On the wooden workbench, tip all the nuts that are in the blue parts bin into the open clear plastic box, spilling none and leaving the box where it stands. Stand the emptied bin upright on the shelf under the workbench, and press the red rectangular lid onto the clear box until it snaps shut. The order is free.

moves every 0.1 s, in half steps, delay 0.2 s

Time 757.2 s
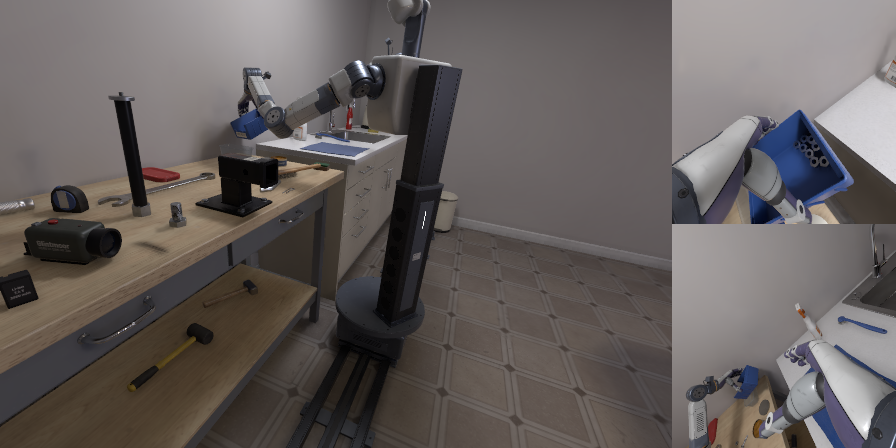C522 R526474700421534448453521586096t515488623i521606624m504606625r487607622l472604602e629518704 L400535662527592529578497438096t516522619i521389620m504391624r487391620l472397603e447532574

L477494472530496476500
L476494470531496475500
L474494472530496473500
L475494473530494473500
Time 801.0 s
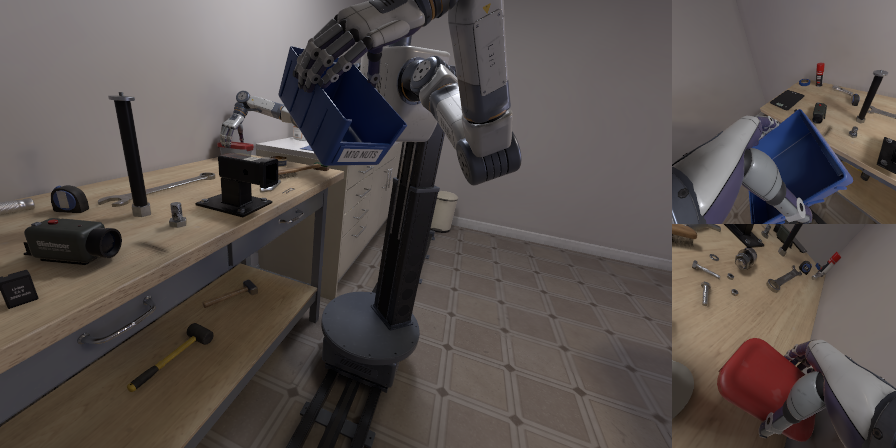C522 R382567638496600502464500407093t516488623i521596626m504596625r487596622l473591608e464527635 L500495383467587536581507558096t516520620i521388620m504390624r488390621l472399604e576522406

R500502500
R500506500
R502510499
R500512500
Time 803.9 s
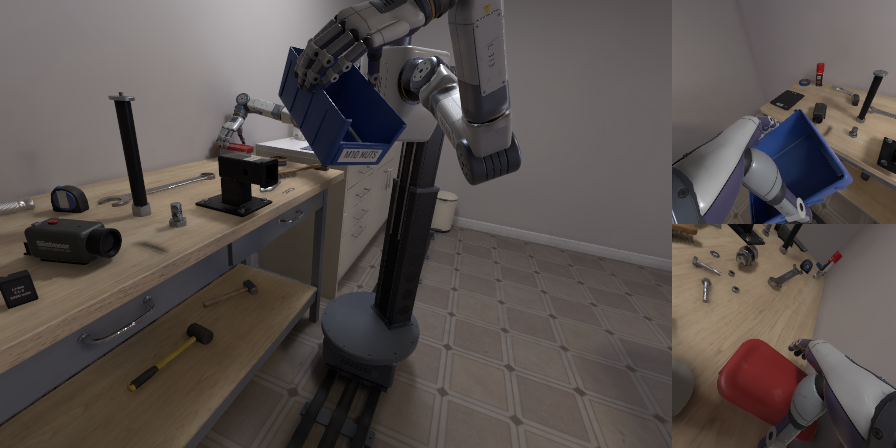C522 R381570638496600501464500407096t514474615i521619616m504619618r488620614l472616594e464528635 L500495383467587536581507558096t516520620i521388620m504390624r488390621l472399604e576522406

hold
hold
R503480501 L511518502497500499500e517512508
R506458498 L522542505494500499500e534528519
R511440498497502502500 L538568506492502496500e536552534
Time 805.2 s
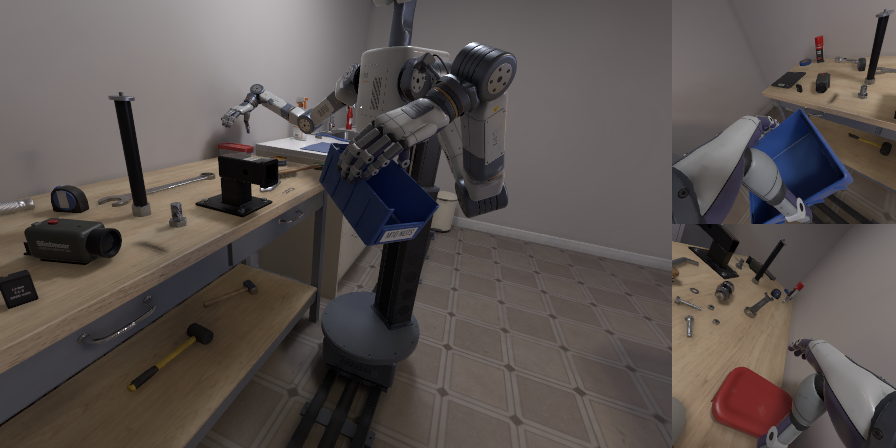C522 R388549638479595478460471413096t515476615i521619616m504619618r488620614l472616593e472534639 L520531386474594523583510554096t516520620i521388620m504390624r488390621l472399604e589547427

R532450505467510519500 L570592512488502489500
R542436506468508516500e531528496 L575588513488502489500
R550422503469508515500e532526498 L578584513487504487500
R555410500472508511500e524522496 L583580513488504486500
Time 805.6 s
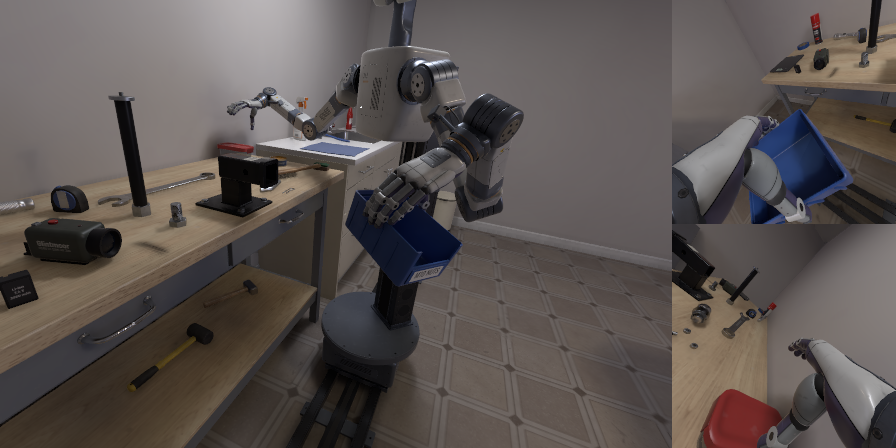C522 R394537638463582457460444428096t515476615i521619616m504619618r488620614l472616593e480542637 L536553387481597514585510552096t516520620i521388620m504390624r488390621l472399604e599557448

R558406500477506508500e525512505 L584576512488502486500i499524506m502517501
R558404500482504505500e528500520 L586574511490500485500
R558404500485502503500 L589572511489502483500
R557404499487502502500 L590570513489502483500
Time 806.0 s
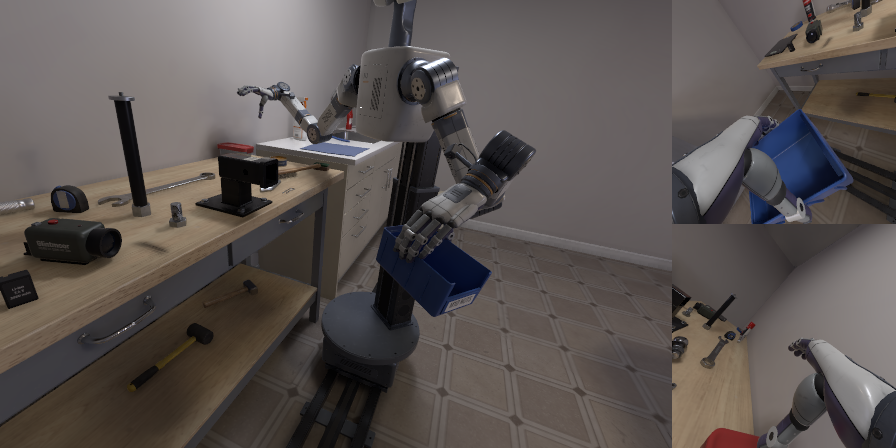C522 R406518638455571446461430440096t515476615i521619616m504619618r488620614l472616594e485545638 L554569389490599506586506550096t516520620i521388620m504390624r488390621l472399604e607559464

R557406499489502502500 L590568513489502483500
R554412498491502501500 L584564512489502483500
R549420499491500501500 L579558511490500485500
R536440500493500500500 L559544509492500488500
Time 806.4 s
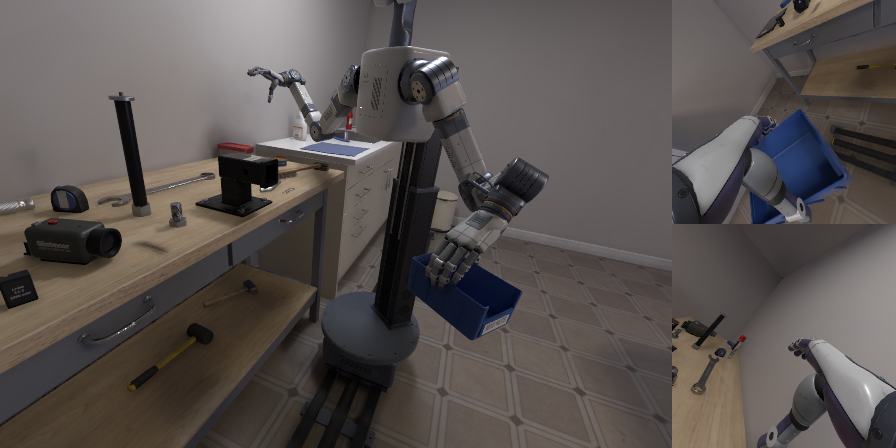C522 R417498637453566442461425446096t515476615i521619616m504619618r488620614l472616593e487543642 L572583391502600498587499549096t516520620i521388620m504390624r488390621l472399604e613558477

R524458501493500500500e513486520 L542530506495500492500
R512478500e517492518 L521514503
hold
hold
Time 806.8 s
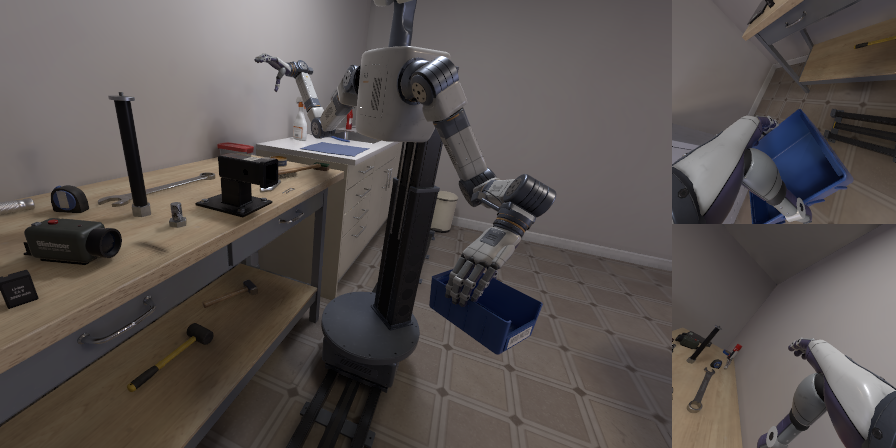C522 R423489637453564439461423450096t515476615i521619616m504619618r488620614l472616593e488540646 L582590392507600494587497549096t516520620i521388620m504390624r488390621l472399604e615557482

hold
hold
B500500497
B500500490
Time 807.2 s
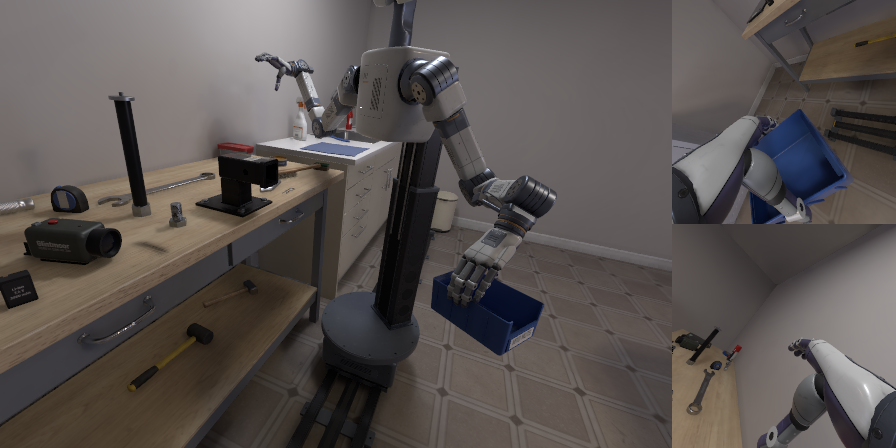C522 R423488637453564439461423450096t515476615i521619616m504619618r488620614l472616593e489540646 L582590392507600494587496549096t516520620i521388620m504390624r488390621l472399604e615557482

B500500478
B500500466
B500500455
B500500445
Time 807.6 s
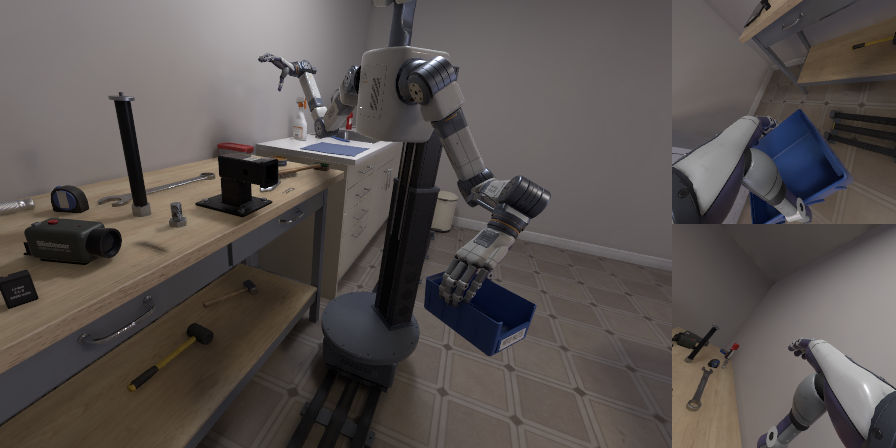C522 R427488642450564441459423451096t515476615i521619616m504619618r488620614l472616593e491540648 L576590392507600494589496545096t516520620i521388620m504390624r488390621l472399604e613557481

B500500436
B500501429
B501501424
B501500419
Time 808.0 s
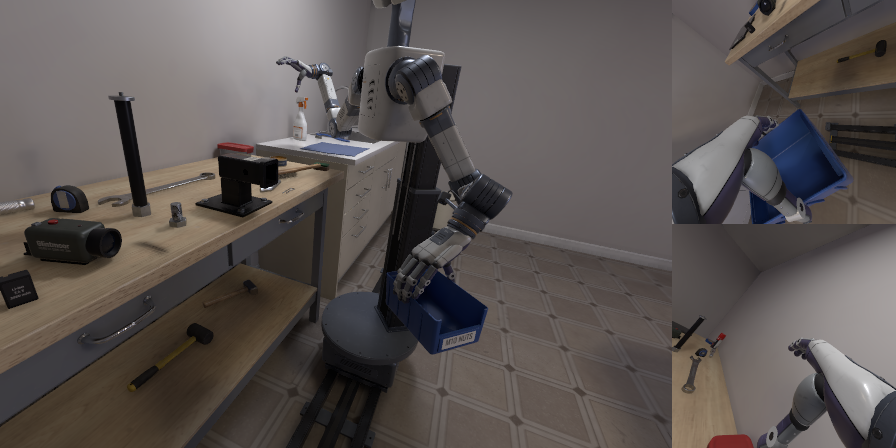C522 R448489666440564451451423460096t515476615i521619616m504619618r488620614l472616593e514540659 L547590391506600493596496527096t516520620i521388620m504390624r488390621l472399604e600557471

B500500417
B500500417
B500500419
B500501422
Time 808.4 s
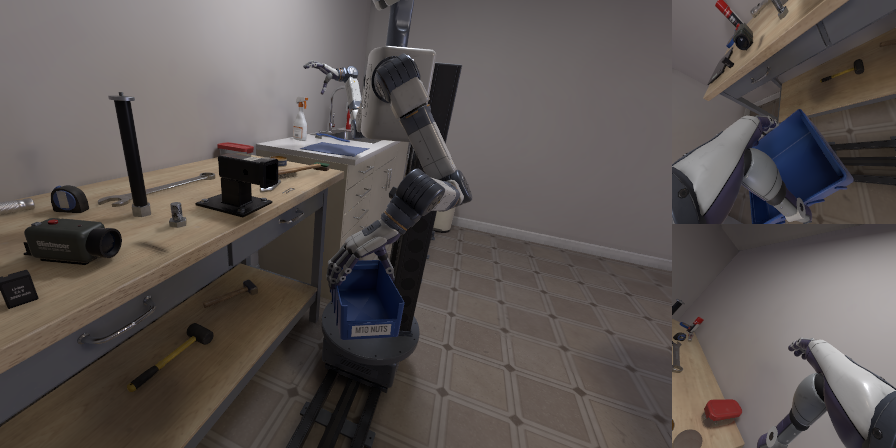C522 R480489688430563467443423473096t515476615i521619616m504619618r488620614l472616593e543540666 L512590398504600491600496504096t516520620i521388620m504390624r488390621l472399604e582557463

B500501427
B500500434
B500500442
B500500451
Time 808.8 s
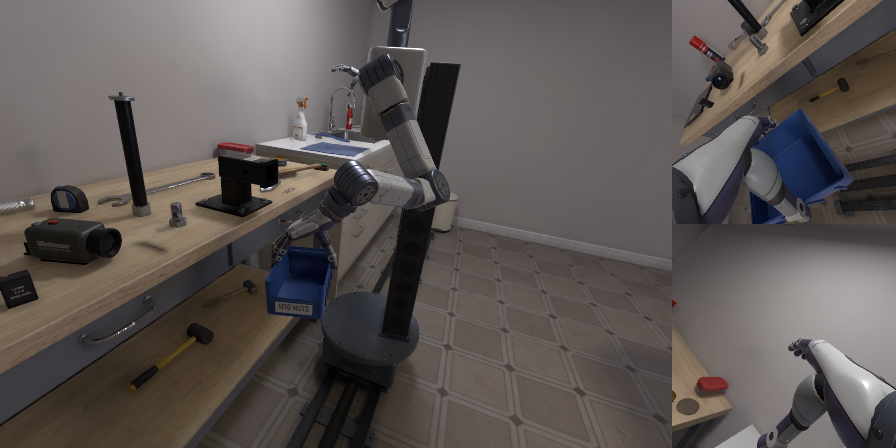C522 R513488701425563482438423485096t515476615i521619616m504619618r488620614l472616593e569540666 L483590411502600491598496483096t516520620i521388620m504390624r488390621l472399604e565557460

B500500462
B500500474
B500500486
Lm501517502l501500500
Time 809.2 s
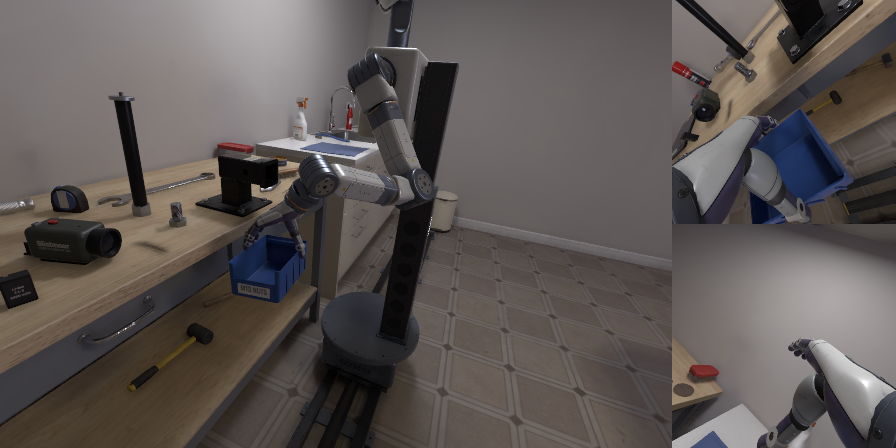C522 R532489705423563491437423493096t515476615i521619616m504619618r488620614l472616593e584540664 L468590421501600491596496472096t516520620i521388620m504390624r488390621l472399604e555557460

hold
hold
hold
R500500500
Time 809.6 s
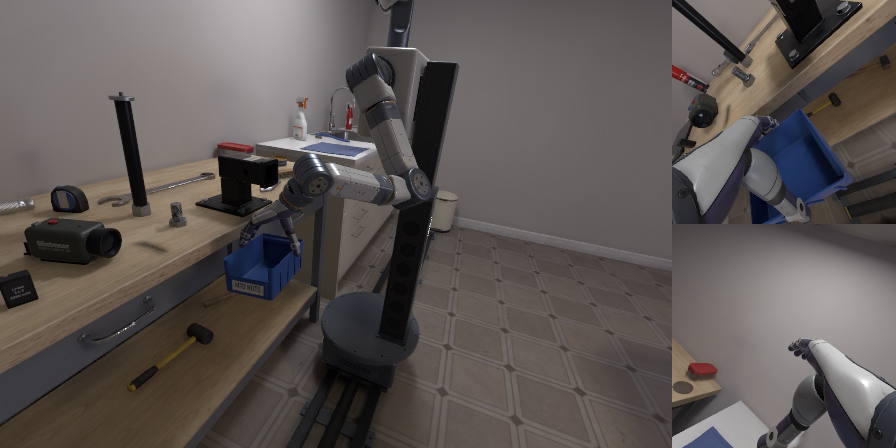C522 R533489705423564491437423493096t515476615i521619616m504619618r488620614l472616593e585540664 L467590421501600491596496471096t516520620i521388620m504390624r488390621l473399604e555557460

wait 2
R500502500 L500500500
R500510500e500508500 L500508500e500508500
R501520502e500518500 L500518500e500520500
R501530502e501530502 L501528502e500530500
R500536500e501538502 L500536500e502538499
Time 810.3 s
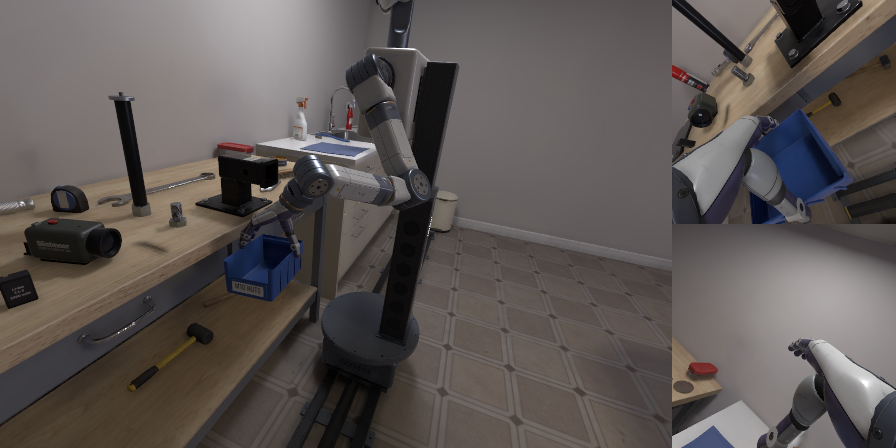C522 R533491705423564492437423493096t515476615i521619616m504619618r488620614l472616593e585542664 L467592421501600491596496471096t516520620i521388620m504390624r488390621l473399604e555559460

R500546500e500546500 L500544500e500544500
R500554500e498550497 L500552500e499546503
R500552500e499550496 L500550500l499499500e499546503
R500550500e501546497 L500548500e501544502
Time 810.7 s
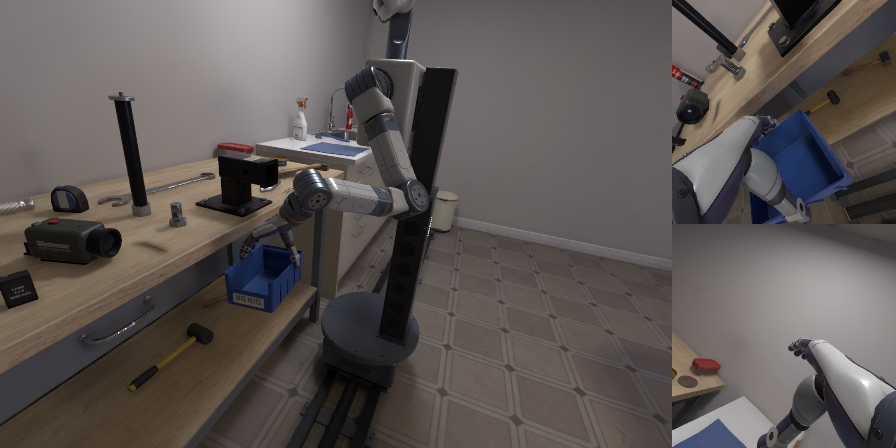C522 R533500705423564492437423493096t515476615i521619616m504619618r488620614l472616593e585551664 L467601421501600491596496471096t516520620i521388620m504390624r488390621l473399604e555567460

R501546502e500544500 L500544500e500544500
R501544502e500544500 L501544502e500544500
R500540500e499542503 L500540500e500544500
R500544500e500544500 L500542500e500544500
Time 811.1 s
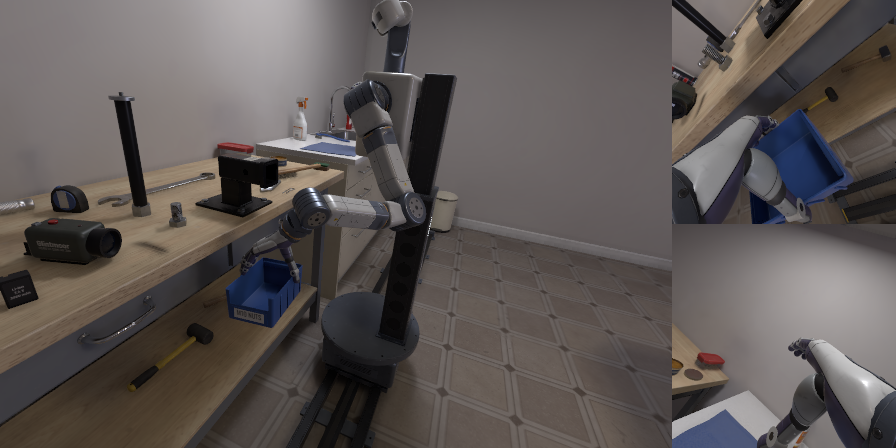C522 R533509705423564492437423493096t515476615i521619616m504619618r488620614l472616593e585560663 L467611421501600491596496471096t516520620i521388620m504390624r488390621l473400604e555576461

R500542500e500542500 L500540500e499542498
R500546500e500544500 L500544500e500544500
R500542500e500542500 L500540500e502542499
R500542500e500542500 L500540500e502542499
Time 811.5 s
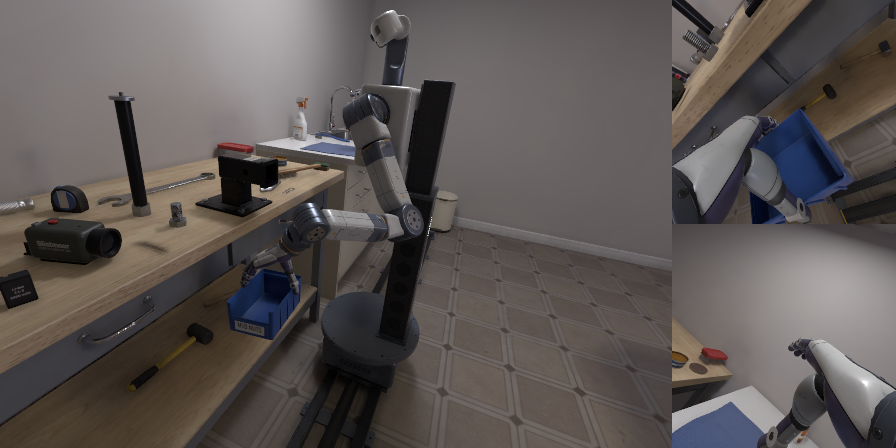C522 R533518705423564492437423493096t515476615i521619616m504619618r488620614l472616593e585569663 L467620421501600491596496471096t516520620i521388620m504390624r488390621l473400604e555585461

R500544500e500542500 L500542500e500544500
R501542502e501542502 L500540500e500544500
R501544502e500544500 L500542500e500544500
R500544500e500544500 L500542500e500544500
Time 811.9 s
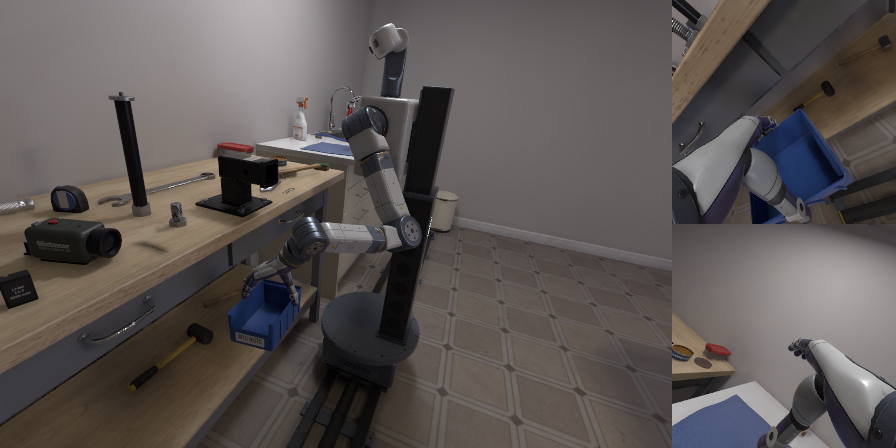C522 R533527705423564492437423493096t515476615i521619616m504619618r488620614l472616594e585578663 L467629421501600491596496471096t516520620i521388620m504390624r488390621l473400604e555594461

R500544500e500544500 L500544500e500544500
R500542500e501542502 L501542502e502544499
R500546500e500544500 L501544502e502544499
R500546500e500546500 L500544500e500544500
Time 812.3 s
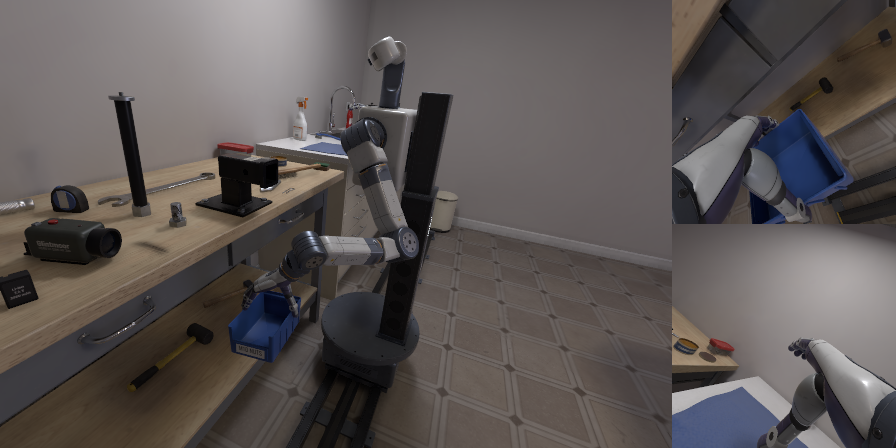C522 R533536705423564492437423493096t515476615i521619616m504619618r488620614l472616593e585586664 L467638421501600491596496471096t516520620i521388620m504390624r488390621l473400604e555603461

R500544500e500544500 L500542500e500544500
R500540500e501542502 L498540501e499544498
R501540502e499542503 L500538500e499544498
R501536502e501538504 L500534500e501542497
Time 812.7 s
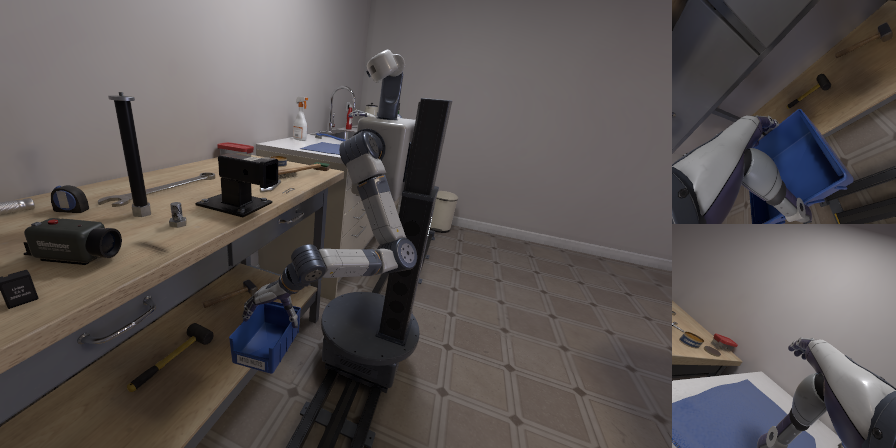C522 R533545705423564492437423493096t515476615i521619616m504619618r488620614l472616593e585595664 L467647421501600491596496471096t516520620i521388620m504390624r488390621l473400604e555612461

R500526500e501530504 L500524500e501534497
R500516500e499518503 L500514500e501520497
hold
hold
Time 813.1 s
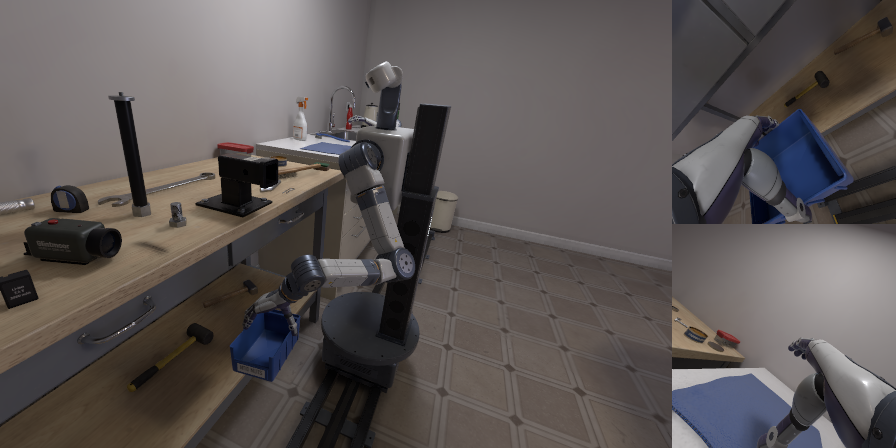C522 R533550705423564492437423493096t515476615i521619616m504619618r488620614l472616593e585602664 L467652421501600491596496471096t516520620i521388620m504390624r488390621l473400604e555619460

hold
hold
L490514514
L477528527503502501500
L462546544504504499500
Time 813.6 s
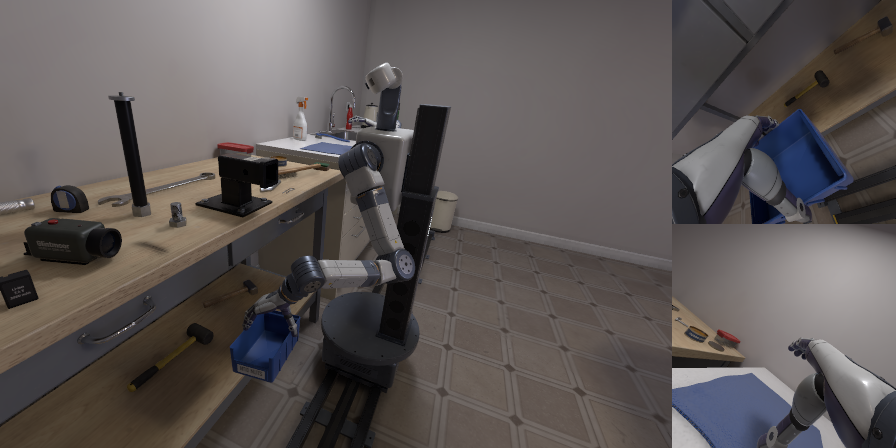C522 R533550705423564492437423493096t515476615i521619616m504619618r488620614l472616593e585602664 L467653422501600491596496471096t516520620i521388620m504390624r488390621l473400604e555619460

L453558552507506500500
L448566563507506500500
L445570565507506500500
L444570568506506501500e472512504
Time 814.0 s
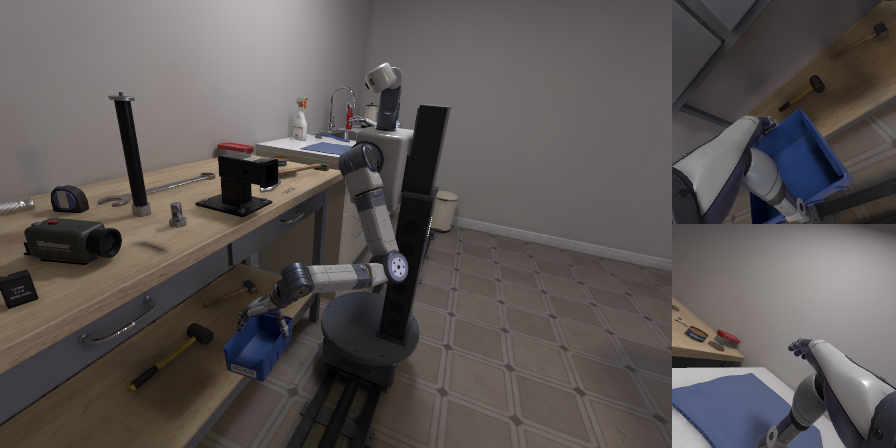C522 R533551705423564492437423493096t515476615i521619616m504619618r488620614l472616593e585602664 L458664432501600495595497467096t516520620i521388620m504390624r488390621l473400604e549624464

L444570568506506501500e479500483
L447570566504506499500e473504489
L446570567506504501500e459514507
L444570568506504501500e457512507
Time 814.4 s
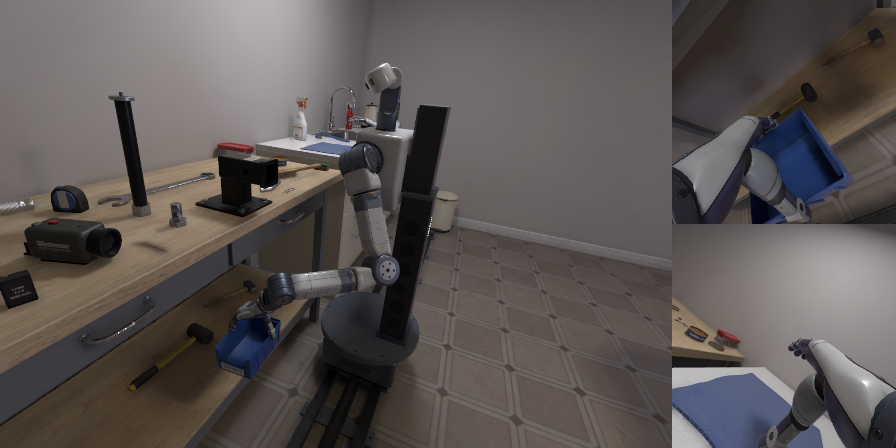C522 R533551705423564491437423493096t515476615i521619616m504619618r488620614l472616593e585602664 L447679446502600499593498463096t516520620i521388620m504390624r488390621l473400604e543626464

L447570568e453512509
L447570568503502501500e448518522
L446570571503502501500
L448568570
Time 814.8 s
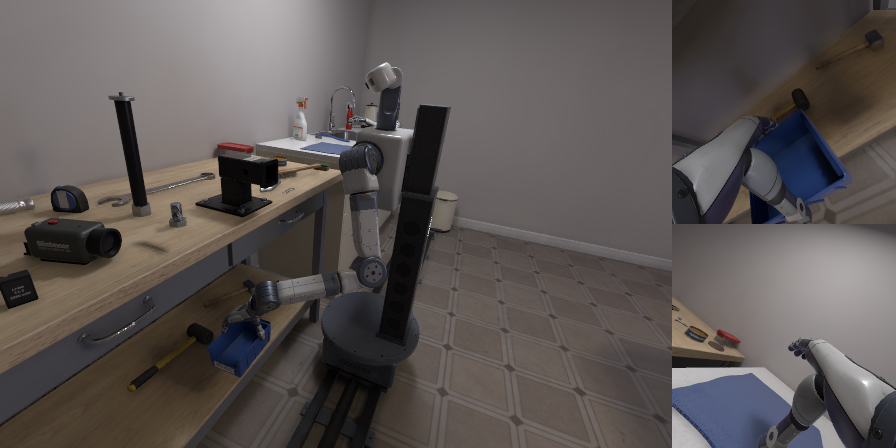C522 R533551705423564492437423493096t515476615i521619616m504619618r488620614l472616593e585602664 L436694461502600503592500461096t516520620i521388620m504390624r488390621l473400604e533629467

L447570573e442512524
L450568569501500502500e439508521
L451566563
L460556555
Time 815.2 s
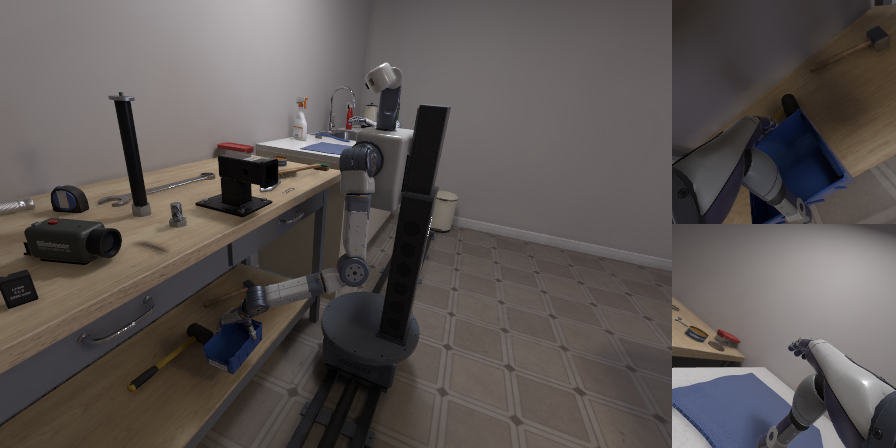C522 R533551705423564491437423493096t515476615i521619616m504619618r488620614l472616593e585602664 L425708475502600504592500461096t516520620i521388620m504390624r488390621l473400604e520632473

L468548542
L479538526
L485532514
L490528507
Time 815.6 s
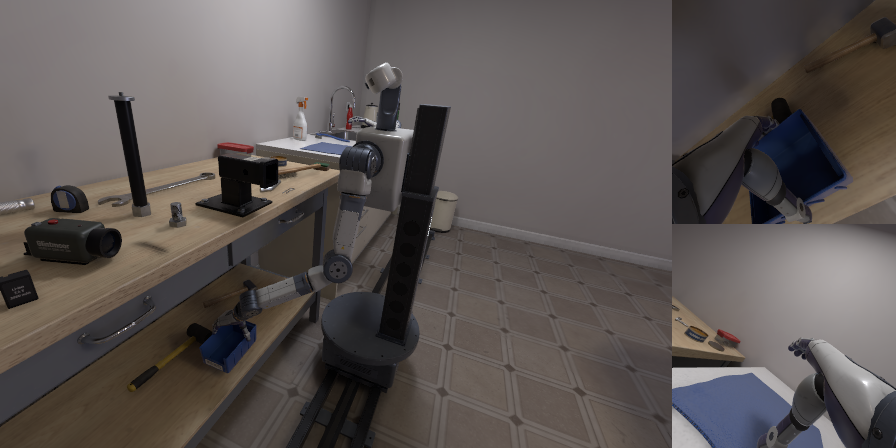C522 R533551706423564492437423493096t515476615i521619616m504619618r488620614l472616593e585602664 L418719484501600504592500461096t516520620i521388620m504390624r488390621l473400604e510632479

L493528504
L492528505
L492526503
L496516501
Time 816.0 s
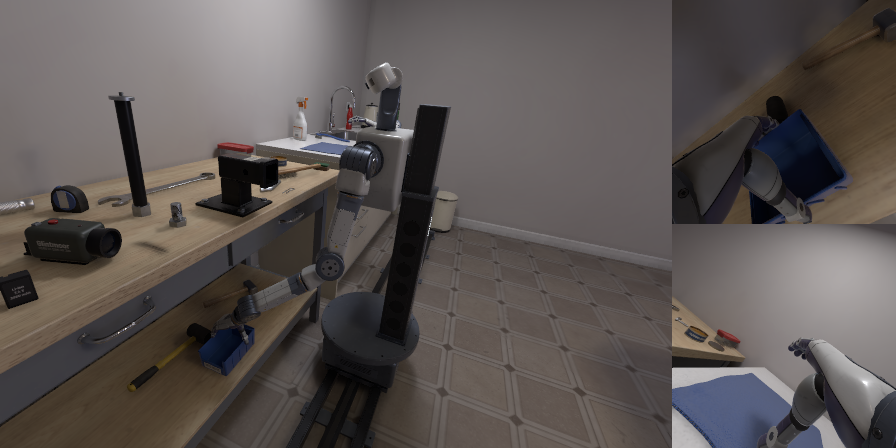C522 R533551705423564492437423493096t515476615i521619616m504619618r488620614l472616593e585602664 L416725486501600504592500461096t516520620i521388620m504390624r488390621l473400604e504631480

hold
hold
hold
Lt495483504i499518505m502513501r501509503
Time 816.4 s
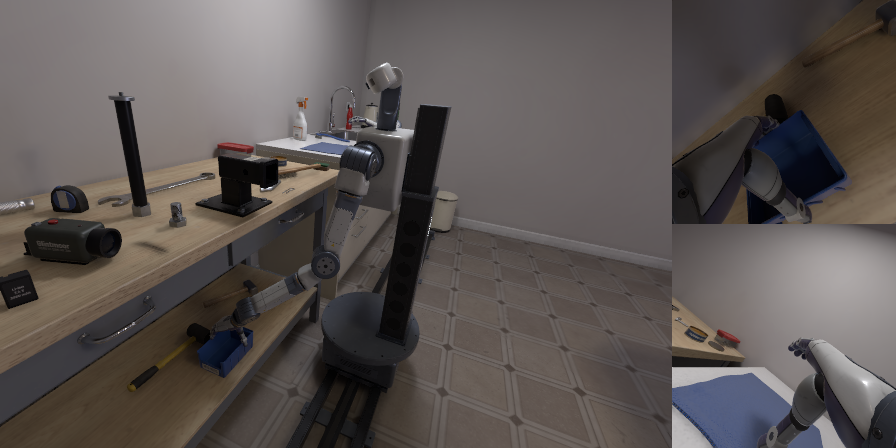C522 R533551706423564492437423493096t515476615i521619616m504619618r488620614l472616593e585602664 L415727486501600503592501461096t516520620i522388620m504390624r488390620l473400604e501631481

Lt498495502i500506503m501504501r500504501l500499500
Lt500501499i500499499m500499499r500499499
Lt500503498i500497498m500497498r500497498l500498499
Lt498504497i500496497m500495497r500495497l500497498
Lt499510492i499485488m500482485r500483487l497479483
Lt499514487i499485486m500482484r499477481l496475476
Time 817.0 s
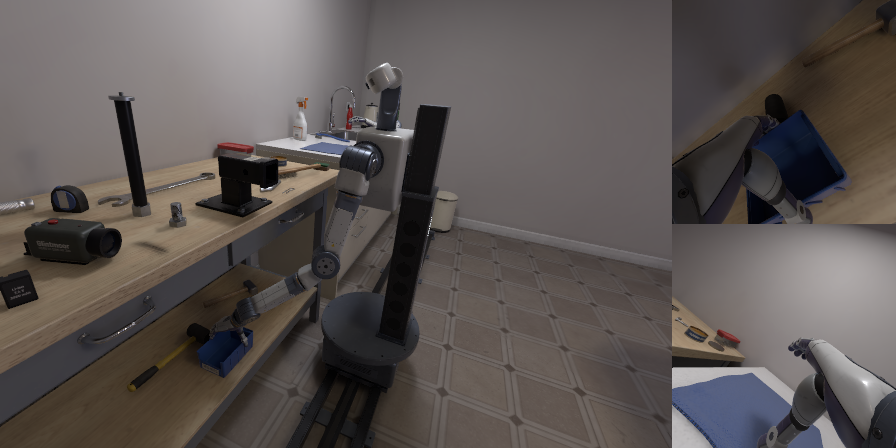C522 R533551706423564491437423493096t515476615i521619616m504619618r488620614l472616593e585602664 L415727486500600503592501461096t516524617i522383618m504386622r488385618l473398603e502631481

Lt497510490i499489490m500490490r500486487l496476475
Lt500504495i500497497m500496496r500496495l498491490
L500500500r500503502
Li500501502l500501501
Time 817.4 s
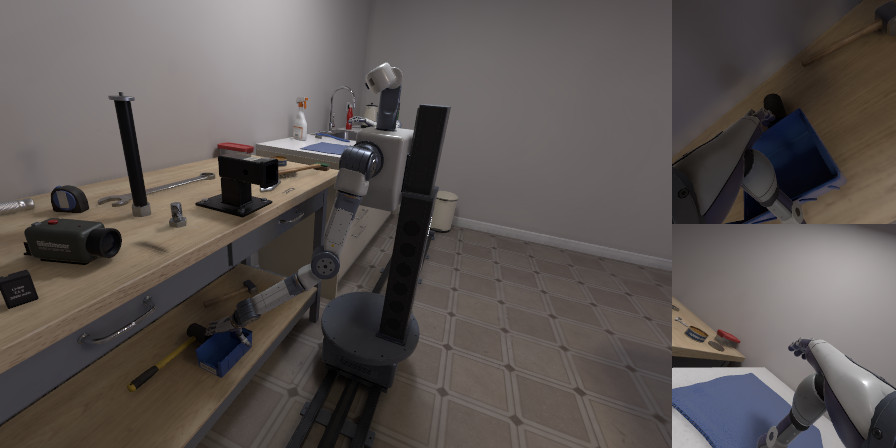C522 R533551705423564492437423493096t515476615i521619616m504619618r488620614l472616593e585602664 L416727486501600504592501461096t514537606i521369605m504370608r488367602l469374582e501631481

hold
hold
L500480500
L502460499
L506446498l500500501
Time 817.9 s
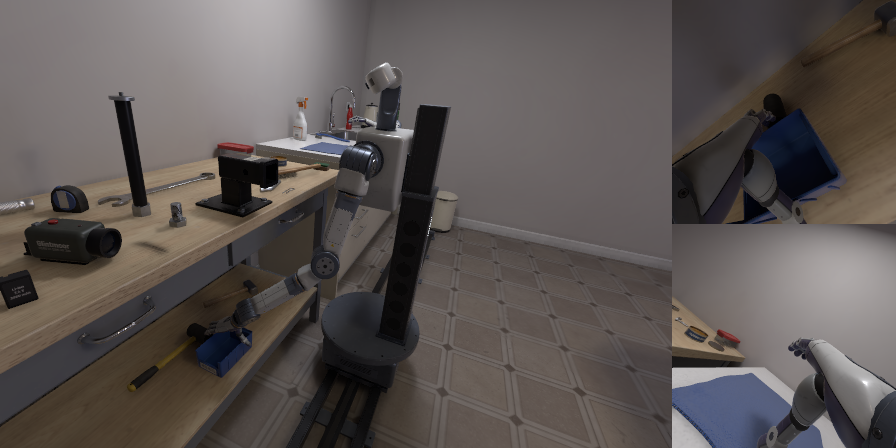C522 R533551705423564492437423493096t515476615i521619616m504619618r488620614l472616593e585602664 L416727486501600504592500461096t516537606i521370607m504369608r488369605l469375583e502631481

L514442496
L533444485
L556452475
L577460468e590490451
